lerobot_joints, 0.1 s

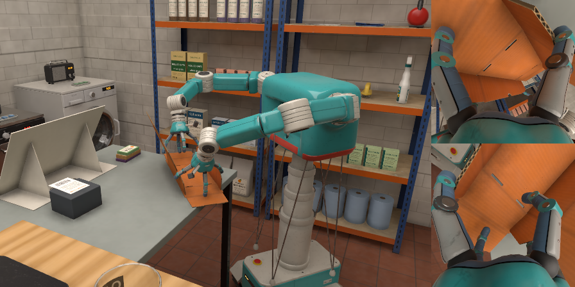R joints 79 53 -78 87 105 -63 49, 529 -168 854, 2 38 -93, 100 -8 -1, 126, tips 0 -86 115, 47 0 123, 0 81 119, -46 0 123. L joints 93 45 -101 75 -40 49 21, 549 107 855, -4 -56 -83, 100 -7 0, 126, tips 0 88 114, 87 0 114, 0 -87 114, -85 0 115. Torso joints 375. Base. Camera 976 1266 1424, -37 -87 -34, -92 39 2
{"right_j1.pos": 79.5, "right_j2.pos": 53.5, "right_j3.pos": -77.8, "right_j4.pos": 86.8, "right_j5.pos": 105.0, "right_j6.pos": -63.0, "right_j7.pos": 49.1, "right_grip.pos": 100, "right_thumb_x.pos": 0.0, "right_thumb_y.pos": -86.1, "right_thumb_z.pos": 114.9, "right_index_x.pos": 47.3, "right_index_y.pos": 0.0, "right_index_z.pos": 123.1, "right_middle_x.pos": 0.0, "right_middle_y.pos": 80.7, "right_middle_z.pos": 118.5, "right_ring_x.pos": -46.3, "right_ring_y.pos": 0.0, "right_ring_z.pos": 123.1, "left_j1.pos": 92.6, "left_j2.pos": 45.2, "left_j3.pos": -101.2, "left_j4.pos": 74.7, "left_j5.pos": -39.9, "left_j6.pos": 48.9, "left_j7.pos": 20.6, "left_grip.pos": 100, "left_thumb_x.pos": 0.0, "left_thumb_y.pos": 87.7, "left_thumb_z.pos": 113.7, "left_index_x.pos": 87.1, "left_index_y.pos": 0.0, "left_index_z.pos": 113.7, "left_middle_x.pos": 0.0, "left_middle_y.pos": -87.1, "left_middle_z.pos": 113.9, "left_ring_x.pos": -84.7, "left_ring_y.pos": 0.0, "left_ring_z.pos": 115.3, "t1.pos": 375.0, "forward.pos": 0.0, "left.pos": 0.0, "turn_left.pos": 0.0}

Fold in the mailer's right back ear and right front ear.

{"right_j1.pos": 79.3, "right_j2.pos": 52.9, "right_j3.pos": -77.9, "right_j4.pos": 86.3, "right_j5.pos": 104.9, "right_j6.pos": -62.9, "right_j7.pos": 49.1, "right_grip.pos": 100, "right_thumb_x.pos": 0.0, "right_thumb_y.pos": -75.1, "right_thumb_z.pos": 120.9, "right_index_x.pos": 45.3, "right_index_y.pos": 0.0, "right_index_z.pos": 123.1, "right_middle_x.pos": 0.0, "right_middle_y.pos": 77.7, "right_middle_z.pos": 119.5, "right_ring_x.pos": -44.3, "right_ring_y.pos": 0.0, "right_ring_z.pos": 123.0, "left_j1.pos": 91.5, "left_j2.pos": 45.2, "left_j3.pos": -100.6, "left_j4.pos": 74.2, "left_j5.pos": -39.5, "left_j6.pos": 48.8, "left_j7.pos": 19.4, "left_grip.pos": 100, "left_thumb_x.pos": 0.0, "left_thumb_y.pos": 87.2, "left_thumb_z.pos": 114.3, "left_index_x.pos": 83.4, "left_index_y.pos": 0.0, "left_index_z.pos": 115.7, "left_middle_x.pos": 0.0, "left_middle_y.pos": -85.1, "left_middle_z.pos": 114.9, "left_ring_x.pos": -84.7, "left_ring_y.pos": 0.0, "left_ring_z.pos": 116.3, "t1.pos": 374.7, "forward.pos": 0.0, "left.pos": 0.0, "turn_left.pos": 0.0}
